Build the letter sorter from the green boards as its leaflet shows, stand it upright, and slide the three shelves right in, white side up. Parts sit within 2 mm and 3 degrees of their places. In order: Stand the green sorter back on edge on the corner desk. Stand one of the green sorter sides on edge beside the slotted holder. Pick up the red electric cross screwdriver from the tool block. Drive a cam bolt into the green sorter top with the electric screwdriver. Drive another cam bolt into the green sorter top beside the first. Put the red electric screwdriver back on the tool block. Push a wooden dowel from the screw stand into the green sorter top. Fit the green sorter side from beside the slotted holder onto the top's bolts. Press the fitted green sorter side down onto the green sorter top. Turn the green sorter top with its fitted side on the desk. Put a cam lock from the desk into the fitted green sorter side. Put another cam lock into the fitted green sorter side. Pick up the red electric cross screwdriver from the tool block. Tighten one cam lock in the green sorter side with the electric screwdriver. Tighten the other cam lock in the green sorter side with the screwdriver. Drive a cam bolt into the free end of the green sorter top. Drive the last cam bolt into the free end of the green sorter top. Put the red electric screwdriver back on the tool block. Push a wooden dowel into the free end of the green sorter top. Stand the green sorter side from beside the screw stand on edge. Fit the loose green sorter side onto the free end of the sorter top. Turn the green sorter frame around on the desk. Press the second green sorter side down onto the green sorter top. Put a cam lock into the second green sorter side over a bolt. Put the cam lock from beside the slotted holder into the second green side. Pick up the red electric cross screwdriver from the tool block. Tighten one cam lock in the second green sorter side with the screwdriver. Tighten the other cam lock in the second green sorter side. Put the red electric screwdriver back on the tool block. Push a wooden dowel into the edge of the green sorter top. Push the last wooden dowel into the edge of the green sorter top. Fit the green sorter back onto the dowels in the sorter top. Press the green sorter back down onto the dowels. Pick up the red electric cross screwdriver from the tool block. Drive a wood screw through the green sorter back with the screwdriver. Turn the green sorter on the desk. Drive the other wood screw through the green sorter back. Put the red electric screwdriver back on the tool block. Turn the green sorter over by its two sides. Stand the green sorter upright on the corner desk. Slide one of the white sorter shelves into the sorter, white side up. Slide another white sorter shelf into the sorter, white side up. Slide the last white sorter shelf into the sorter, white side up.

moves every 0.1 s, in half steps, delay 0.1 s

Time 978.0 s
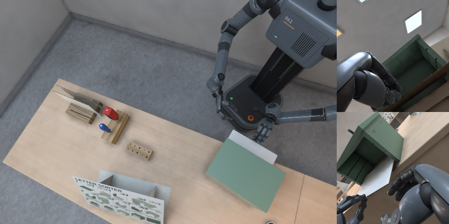C570 R567767342583513445444517419036t517521624i526573625m506573624r485573621e570738471 L594767307448536422521593529000t517459623i524448625m506449625r487447621e699730334

L498498499511500497500t501495498i500504498m500502499
Lt501498500i500502499m500501500
L500500500t501499499m500500499
Lm500501500
L500500500
